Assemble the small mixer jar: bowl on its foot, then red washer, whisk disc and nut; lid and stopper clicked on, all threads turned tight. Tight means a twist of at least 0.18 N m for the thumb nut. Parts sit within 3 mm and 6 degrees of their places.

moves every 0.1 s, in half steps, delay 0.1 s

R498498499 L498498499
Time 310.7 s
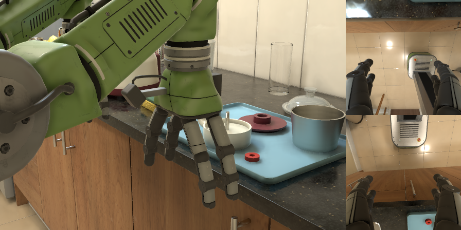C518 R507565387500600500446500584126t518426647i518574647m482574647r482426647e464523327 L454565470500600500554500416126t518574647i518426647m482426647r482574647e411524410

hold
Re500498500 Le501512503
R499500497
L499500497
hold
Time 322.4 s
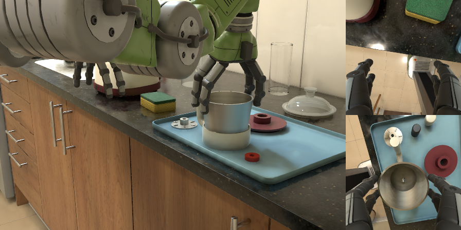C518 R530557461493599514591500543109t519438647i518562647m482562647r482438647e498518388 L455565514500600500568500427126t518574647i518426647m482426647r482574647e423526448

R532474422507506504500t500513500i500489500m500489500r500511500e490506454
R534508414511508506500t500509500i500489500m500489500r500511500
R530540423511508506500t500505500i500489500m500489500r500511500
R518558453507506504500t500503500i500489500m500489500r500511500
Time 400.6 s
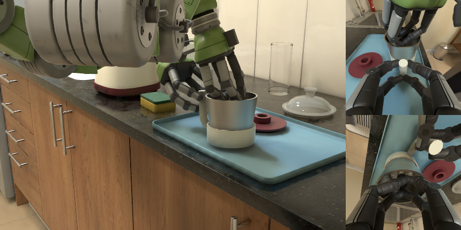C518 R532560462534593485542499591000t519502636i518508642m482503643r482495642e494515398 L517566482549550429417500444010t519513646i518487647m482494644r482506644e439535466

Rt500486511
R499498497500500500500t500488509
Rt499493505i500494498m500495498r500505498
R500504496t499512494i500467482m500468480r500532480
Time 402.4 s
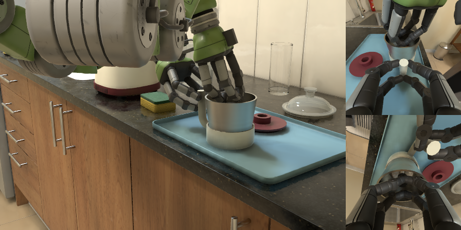C518 R531560463533593486542499591000t519497637i518504641m482505640r482496640e494515398 L517566482549551429418500443011t518514647i518487647m482494643r482506643e439535466

Rt500506494i500480485m500479483r500519484
Rt500484505i500511504m500510502r500489503 Lm500505498
Rt500475508i500526509m500525507r500474508 Lr500494498
Rt500477507
Rt500488504m500517505r500482505
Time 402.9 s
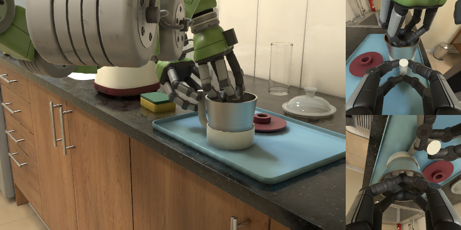C518 R532560463533593485542499591022t519479643i518516646m482518644r482482644e494515398 L517566483549551429418500443010t518513647i518487647m482494643r482506643e439535466

R497496496498494499500t500493501i500505500m500501500r500499499 Lt500494497i500508497m500502500r500498500
R498482495496480498500t500514494i500474485m500468486r500532485
R497476494498458499500t500533482i500453463m500448464r500553464
R497482494500430500500t499540475i500449453m500448455r500552456 Lr500497499
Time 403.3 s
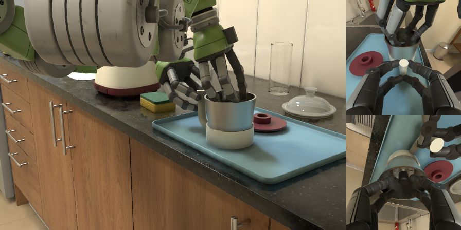C518 R532557463535593488533500594012t519480641i518509641m482511641r482489640e493516396 L517566483549551429418500443011t518514646i518487647m482494644r482507644e439535466

R495492493500410500500t499527484i500472476m500465472r500535473
R497496494501402498500t500487509i500526513m500520511r500480511
R498498495501400498500m500519511
R500498496498400499500t501488506r500481509e497538458 Le501498503
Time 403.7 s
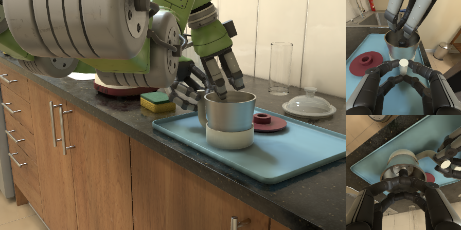C518 R531555463535593512469499595000t518487642i518503639m482508641r482493640e491525383 L517566483549551429418500443011t518514646i518487647m482494644r482507644e439535466

R499498497498400499500i500513504
R498498499500400500500r500497501
R498496499500402500500m500501500
R499498497500402500500i500500499m500499500r500501500
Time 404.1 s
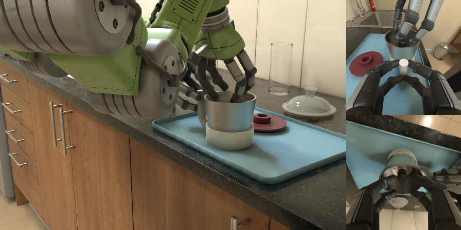C518 R530555463518593533413499550030t519477647i518523647m482523647r482477646e491530378 L517566483549551429418500443011t518514646i518487647m482494644r482507644e439535466

R501498498500400500500m500499500
R500500500498400499500
R499498502499400497500
R499498502500402500500i500500501
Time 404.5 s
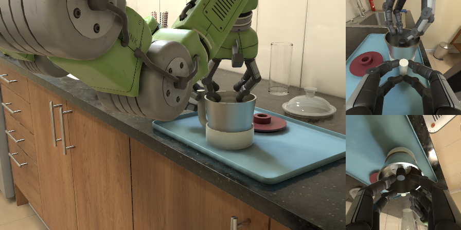C518 R530555463492593536402500480030t519477646i518523646m482522647r482478646e497528383 L517566483549551429418500443011t518514646i518487647m482494644r482507644e439535466

R499498502500402500500
R496498503500400500500
R496496503500418500500e532462542
R497496501500458500500 Le502500501
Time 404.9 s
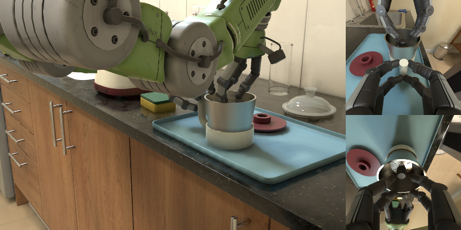C518 R529555464470593522440500420030t519477646i518523647m482522647r482478646e505521392 L517566483549551429418500443011t518514646i518487647m482494644r482507644e439534466

hold
hold
hold
hold
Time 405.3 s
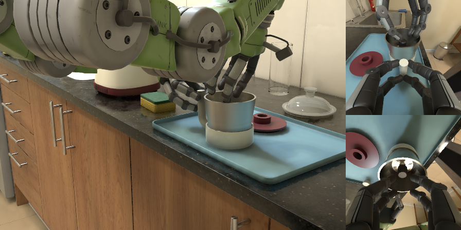C518 R529555464468593519449500414030t519477646i518523647m482522647r482478646e505521393 L517566483549551429418500443011t518514646i518487647m482494644r482507644e439535466

R498500499
hold
hold
Lr500496498
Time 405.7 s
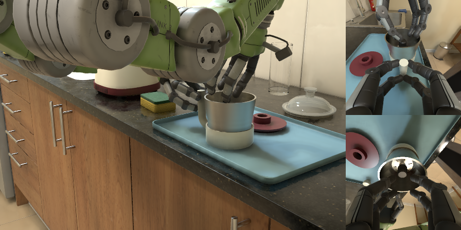C518 R529555464468593519448500414030t519477646i518523647m482522647r482478646e505521393 L517566483549551429418500443011t519514646i518487647m482494644r482507644e439535466

hold
R497500496
hold
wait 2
R498512499e501498498
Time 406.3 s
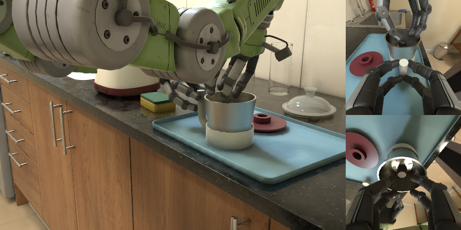C518 R529555464468593519448500414030t519477646i518523647m482522647r482478646e505521393 L517566483549551429418500443011t519514646i518487647m482494644r482507644e439535466

R497522501e499502497
R497524501e497506496 Lm500502500r500497499
R496518500
R496508498
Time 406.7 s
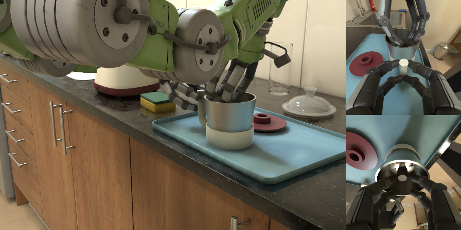C518 R528559464468593519449500414030t519477646i518523647m482522647r482478646e504522392 L517566483549551429418500443011t519514646i518487647m482494644r482507644e439534466

hold
Rr500499500
Rt500502500i500497499m500497500r500502500
Rt500505500i500494500m500495500r500504500
hold
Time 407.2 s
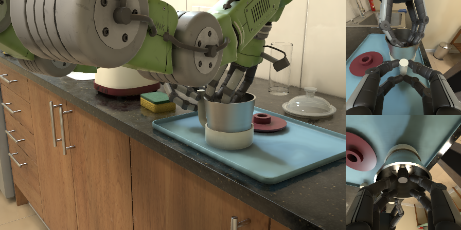C518 R528560464468593519448500414025t519479646i518520646m482520647r482479646e504522392 L517566483549551429418500443011t519514646i518487647m482494644r482507644e439535466

Rt499500500i500495500m500495500r500504500
R498500499502500501500i500500499m500495500r500504500
Rt500499500m500495500r500504500
Rm500495500r500504500
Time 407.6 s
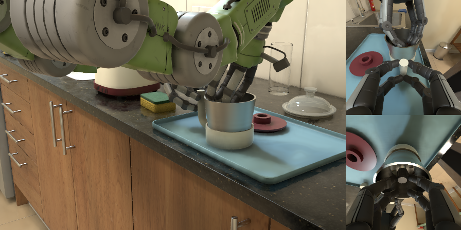C518 R528560464467592520448500414024t518478647i518519646m482514647r482484646e504522392 L517566483549551429418500443011t519514646i518487647m482494644r482507644e439535466

R499498497m500496500r500505500
hold
Rt500511497i500487496m500487495r500512495
Rt500529486i500462479m500464476r500535477
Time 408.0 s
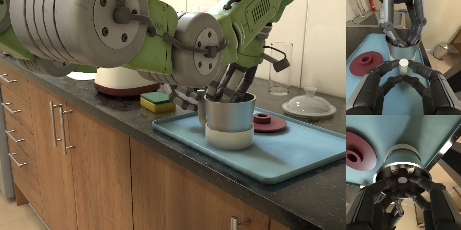C518 R528560464467592520448500414023t519479647i518518646m482509646r482490646e504522392 L517566483549551429418500443011t519514646i518487647m482494644r482507644e439534466

Rt500543472i500447457m500451453r500548455
Rt500544467i500445449m500453449r500547451
Rt499544468i500445449m500453451r500547453
hold
Rr500546454
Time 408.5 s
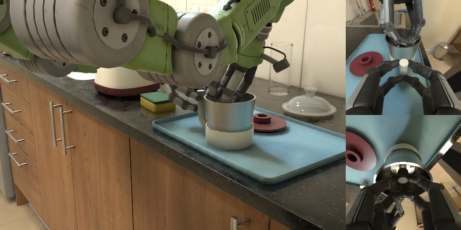C518 R528560464467592520448500414018t519483645i518517645m482504643r482495642e504522392 L517566483549551429418500443011t519514646i518487647m482494644r482507644e439535466

hold
Lt500492497m500503499r500495498
Lt500491496i500510496m500504498r500494497
Lt500490496i500511496m500506498r500493497
hold
R499498497501502498500t501542470
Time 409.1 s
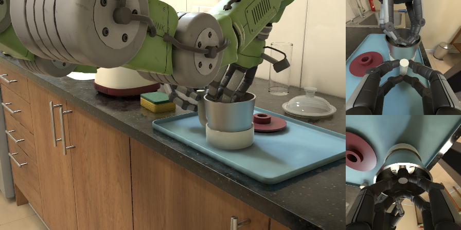C518 R528560464467592520448500415018t518483645i518517645m482504643r482495642e504522392 L517566483549551429418500443011t519514646i518488647m482494644r482507644e439535466

R500498500501526498500
R502498501500550500500
R503496499500564500500 Lt500492497i500509496m500504498r500496498
R504496500500564500500 Lt500492497i500512495m500506498r500495498
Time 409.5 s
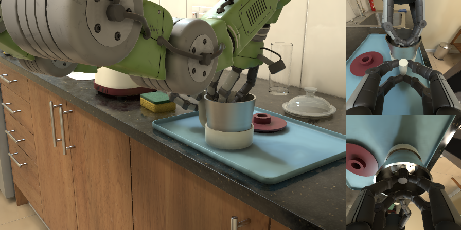C518 R529560465475593528425500433018t518483645i518516644m482504643r482495642e501525388 L517566483549551429418500443011t519513646i518486647m482493644r482506644e439534466

R502496501501542498500i500445451 Li500514494m500507497r500494498
hold
R498498504502504501500
hold
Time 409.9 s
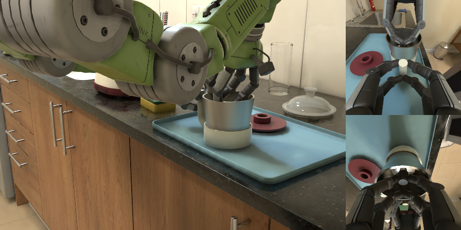C518 R529560465480593532415500448016t519484644i518516644m482504643r482495642e499526385 L516566483549551429418500443010t519512646i518486647m482493644r482506644e439534466

hold
hold
R496496503503506499500
R497496505503514499500
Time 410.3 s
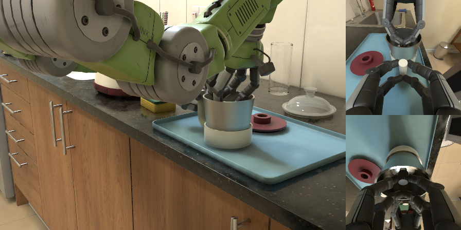C518 R529560465481593532414500449016t519484644i518516644m482504643r482495642e499526385 L516566483549551429418500443010t519512646i518486647m482493644r482506644e439534466

R497498505500524500500
R499498506502528501500
R495498504502520501500t498538474 Li500512495r500494497
hold
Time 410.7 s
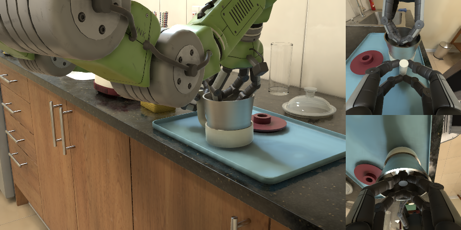C518 R530560465486593534407500463011t520487643i518514644m482504643r482495642e497526383 L516566484549551429418500443010t519513646i518487647m482493644r482506644e439534466

Ri500447450
Lt500491496i500510496
hold
hold
Rt500520490i500466480m500471480r500529481
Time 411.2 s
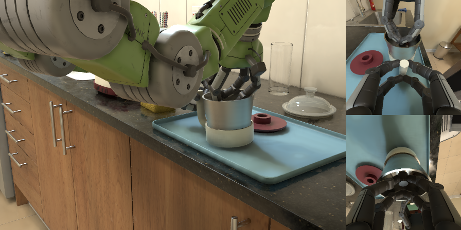C518 R530560465487593534407500464011t519487643i518514644m482504643r482495642e497526383 L516566484549551429418500443010t519513646i518488646m482493644r482506644e439534466

Rt501500500i500499500m500499500r500501500
Rt500499500i500501500m500501500r500499500
Rt499499499i500502500
Rt499500499i500502500m500501499r500499499
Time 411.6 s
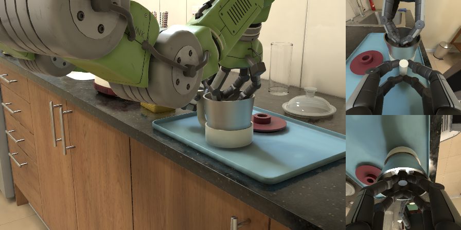C518 R530560465487593534407500464017t520483644i518516645m482506644r482493643e497526383 L516566483549551429418500443010t519513646i518487646m482493644r482506644e439534466

Rt499500499i500502500m500501499r500499499
Rt499500500i500503500m500502500r500498500
Rm500501500r500499500
hold
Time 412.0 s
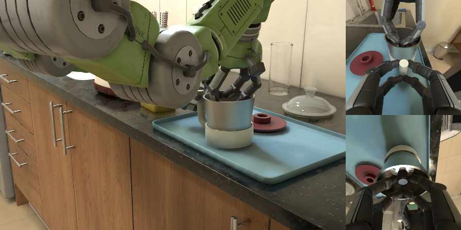C518 R530560466486593535407500464023t519481644i518520645m482508643r482491643e497527383 L516566483549551429418500443010t519513646i518487647m482493644r482506643e439534466

Rt500501499 Lt500493497i500509497m500506498r500496499
Lt500494497i500508497m500504498r500498499
Rt500502499i500499500 Lt500493497i500509497m500506498r500497499
Lt500492497i500511496m500507497r500495499
R498500499 Lt500494497i500507497m500504498r500499500
R495502502i500498499 Lt500493497i500508497r500498500
Rt500493503i500503501m500502503r500497504 Li500509496m500506498r500497499
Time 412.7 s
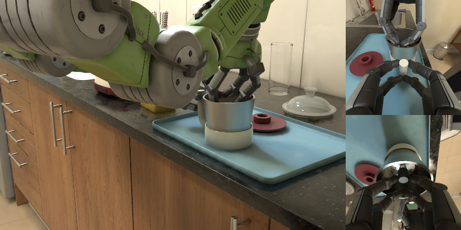C518 R529560466486593535407500464023t519481643i518520645m482508643r482491643e497527384 L517566483549551429418500443011t519514646i518487647m482493644r482506643e439534466

R496500500 Lt500494497i500508497m500503499r500499500
Rr500499503
Rt500507498i500490497m500491496r500509496
Rt500527489i500463482m500466478r500534478
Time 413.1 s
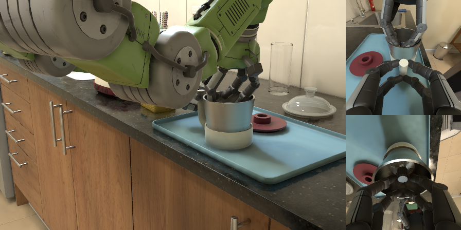C518 R529560467486593535407500464031t519475646i518522646m482510646r482489646e497527384 L517566483549551429418500443011t519514646i518487647m482493644r482506643e439534466

Rt500541476i500447461m500452456r500548456
Rt500541472i500448455m500453450r500548451
Rt500542471m500453450
Rt500541472i500448455m500453451
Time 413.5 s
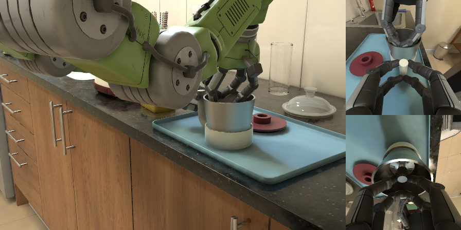C518 R529561467486593535407500464018t518482644i518515644m482503643r482495643e497527384 L517566483549551429418500443011t519514646i518487647m482493644r482506644e439535466

Rt500540473
Lt499493497i500509496m500504499r500497499
Lt499492497i500511496m500505498r500495499
Lt500491497i500512495m500507498r500494498
hold
Lt500493497i500510496m500505498r500497499
Lt500494498i500508497m500503499r500498500
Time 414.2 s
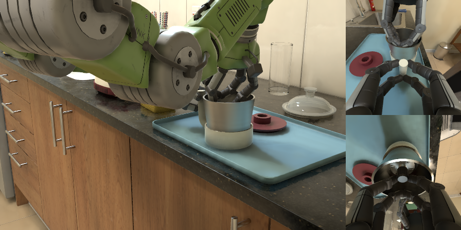C518 R529561467486593535407500464017t518482644i518516644m482503643r482495643e497527384 L517566483549551429418500443011t519513646i518486647m482493644r482506644e439535466

Lt499493497i500510496m500504498r500496498
R501498498501514498500 Lt500492496i500512495m500506497r500495497
R504498497501536498500 Lt500494498i500509497m500503499r500498499
R505496498501552498500 Lt500494497i500510496m500505498r500497499
R506496497500558500500 Lt500492496i500511495r500496498
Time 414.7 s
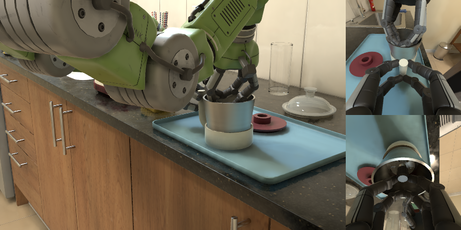C518 R530560467494592538401500484014t518485644i518515644m482503643r482495643e495528381 L517566482549551429418500443011t519513646i518485648m482493644r482506644e439535466

R506498497500546500500 Li500514493m500507497r500494497
R504498497499524497500 Lt500494497
Lt500497499
hold
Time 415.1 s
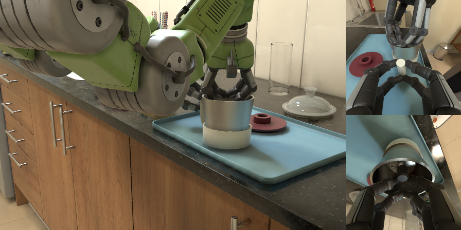C518 R530560467501592538400500504014t517485644i518514643m482504643r482495642e493528380 L517566482549550429418500443011t519510645i518482648m482494644r482506643e439535466

hold
Li500518493r500494498
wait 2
R499498497500500500500 L499498497
hold
Rt502537474i499449456r500547453
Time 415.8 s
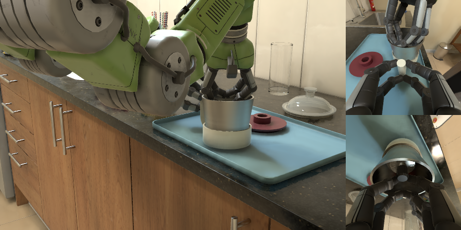C518 R530560467501592539400500503013t517485643i518514643m482504643r482495642e493528380 L517566482549551429418500443011t519510645i518484648m482494643r482506644e439535466

Ri499449455
R499498497500500500500i498449455 L499498497500500500500i501517493
Ri498449455 Li501517493
Rt502537474m500454451r500546453 Li501517493
Li501517493
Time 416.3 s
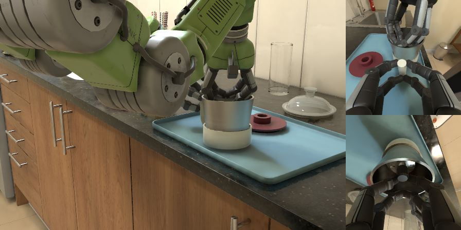C518 R530560467500592539400499502014t517485644i518514643m482503643r482495642e493528379 L517566482549551429418499443011t519511645i518484648m482494643r482506644e439534466

R499498497500500500500m500455451r500545453 L499498497500500500500m500505498r500495497
Rm500456451r500544453
Lm500504498r500496497
Rm500457452r500543453 Lr500495498
Rt502531481i500455467m500463464r500537465 Lt500497499i500513495m500503499r500496499
Rt501513494i500480491m500486490r500513490 Lt500499499i500505498m500500499r500500499
Rt500499500i500500501m500506501r500494501 Lt500501500i500499500m500498500r500502500
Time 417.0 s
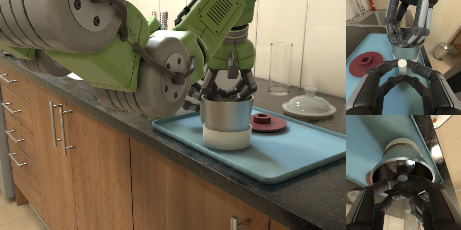C518 R530560467500592539400499502014t518485644i518514643m482504641r482495641e493528379 L518566482548551429418499443011t519512646i518485648m482494643r482507644e439534466

Ri500501500m500507502r500493502 Lt500501500i500499500m500497500r500503500
Rt500499500i500501500m500508502r500492502 Lt500502500i500498500m500497500r500503500
Rt500499499i500501499m500507501 Lt500502500i500498499m500497500r500503500
Rt500499499i500501499m500505501 Lt500505500i500495499m500493501r500506500
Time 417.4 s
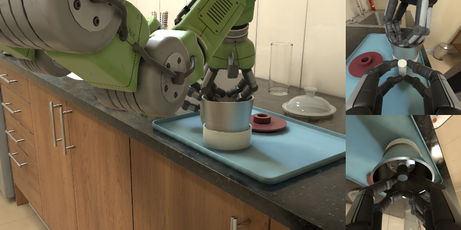C518 R530560467500592539400499502020t518482644i518517644m482509642r482490641e493528379 L517566482548551429418499443015t519514646i518483648m482491643r482510644e439534466

Rt500499499m500502501r500498501 Lt500508500i500493499m500489502r500511502
Rm500499502r500501502 Lt500507501i500495500m500489503r500511503
R498500499t501497502i500501502m500507504r500493504 Lm500491503
Rt501505500i500490498m500499500r500502500 Lt500502501
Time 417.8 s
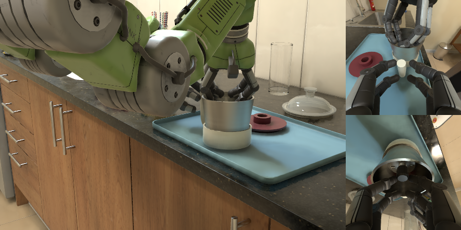C518 R530560467500592539400499502022t518480643i518518644m482510643r482488643e493528379 L517566482549551429418499443028t519521646i518477647m482481645r482520646e439534466

Rt501513497i500479493m500489494r500512494
Rt500498502i500506502m500513503r500488503 Lr500501500
Ri500509503r500486504
Rt500495502i500510503m500516505r500485505 Li500500499
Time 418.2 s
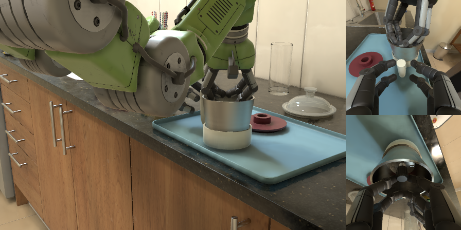C518 R530560467500592539400499502021t518480646i518517645m482511643r482488643e493528379 L517566482549551429418499443030t519522647i518477647m482478647r482522646e439534466

Rt500497501m500510502r500491502
Rt500499500i500505501m500508502r500492502
R498500499 L496498500
R504480502498506499500m500508502r500491502 L475494509501500498500
